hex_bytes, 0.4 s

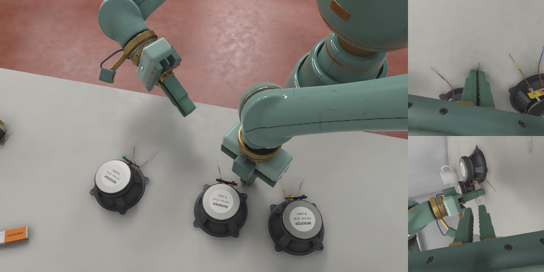R -46 536 358, 58 41 -70, -33 91 26, 11. L 69 618 251, -5 100 -5, 77 0 -64, 2. Camera 631, -2 87 49, 100 3 0

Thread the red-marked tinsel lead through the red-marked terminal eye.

800800800800800800E657F77FB7D37E687F4F3F1F
